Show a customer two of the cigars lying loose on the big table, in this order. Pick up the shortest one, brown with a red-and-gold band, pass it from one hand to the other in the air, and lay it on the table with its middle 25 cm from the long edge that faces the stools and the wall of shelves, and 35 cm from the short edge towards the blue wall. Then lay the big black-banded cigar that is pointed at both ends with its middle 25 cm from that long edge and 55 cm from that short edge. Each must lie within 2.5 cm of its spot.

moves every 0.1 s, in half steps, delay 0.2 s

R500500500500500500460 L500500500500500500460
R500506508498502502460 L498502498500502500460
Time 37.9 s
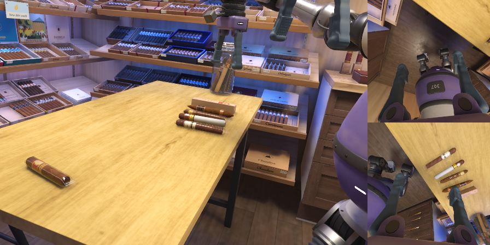C519 R532523456500600500460500591100e576466523 L546501361500600500459500591100e596462301

R501516520498502506460 L496506494500502502460
R501524526496502508500e523560529 L494510490500502504500
R495528518496504510472 L490514486500506506460
R486528506496506514500 L485520477500508508500
R478526493496506514500 L485524475498508508500
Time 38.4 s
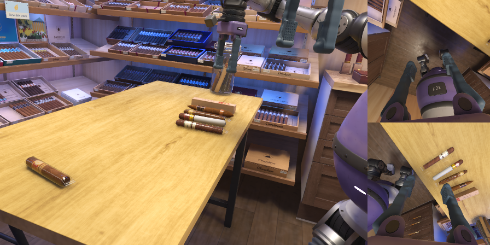C519 R531527460495600497461501592055e579475527 L545503359498600500461499592060e597463300

R473522481496506510500 L487520482498508508500
R469518475496506508500e454600495 L489516484500508506500
R467516475498506510500e446646484 L491516484500506506500
R463516467498508510500e443644466 L489516484500506508500
R450520450496512512500e436630444 L485522475500510510500
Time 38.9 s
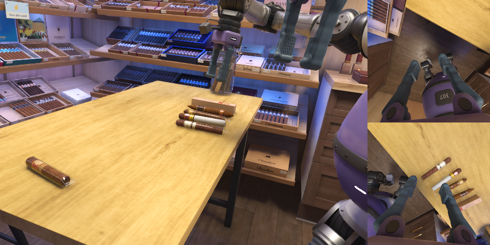C519 R525533456485599493466501594053e576486528 L541508354491600500468498595043e598466295

R434522432495512516500e430604428 L479530467498512512500
R431524422495512516500e434568428 L477536463498512512500
R431520422497512516500e438546426 L477534465500514512500
R430518424497512516500 L479532467500514512500
R430520424495514516500 L477532465498512512500
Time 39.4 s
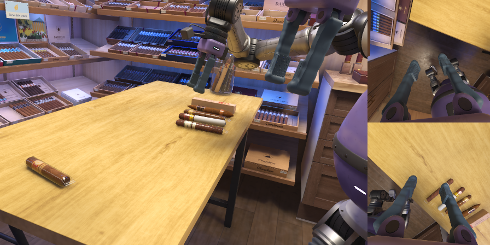C519 R509539439472596492476502597053e559517512 L536516346481598500478496598043e600471289

R430522424493514516500 L477534465498514514500
R430520424495512516500 L477532467500514514500
R432520426495512516500 L479532465500512514500
R430520426495512516500 L479534465498514514500
R430520426495512516500 L477534467498514512500
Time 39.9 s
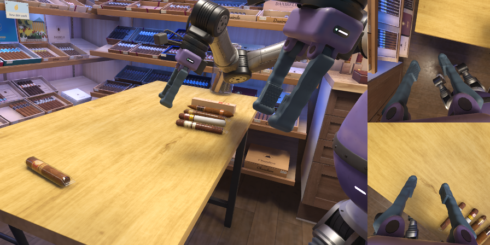C519 R490544418458591493488503599053e546527489 L530525336469595502492496600043e605477281

R430522424493512516500 L477532465500512512500
R430522426493512516500 L477532465500512514500
R430520426495512516500 L479532465500514514500
R430520426495512516500 L479532467498514512500
R430522426495512516500 L479532467498512512500
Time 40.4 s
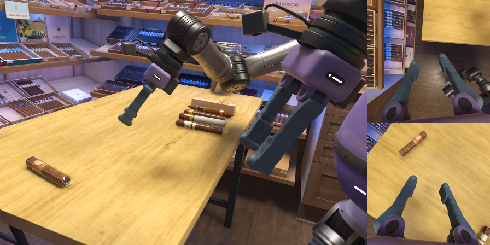C519 R471549396446584494500506600053e539530467 L524534327458590505505497600043e609484275

R430522428496512514500 L479528471500510512500
R434520432496512514500 L485524475500510510500
R444518444496510514500 L489518480500508508500
R459514461496506510500 L490512488500506506500
R479508481 L494506494
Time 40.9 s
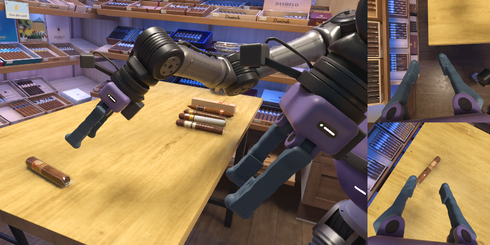C519 R453554375435576499510510599053e538526441 L519542319449586509516499599043e614491270

R492506498498502502500
hold
hold
hold
hold
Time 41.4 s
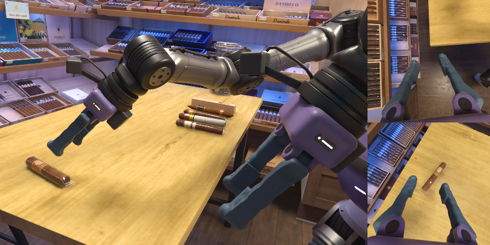C519 R449556372433574499512512599053e538524432 L518543317448585510518500598043e615492270

hold
R498502502 L500500500
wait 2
R498504502
R492524504
R484548505500498500500
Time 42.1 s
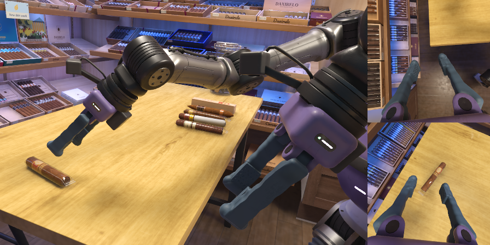C519 R449556372433574499512512599053e538524433 L518543317448585510518500598043e615492270

R478562503
R478560501
R484546499
R488530500
R494514500
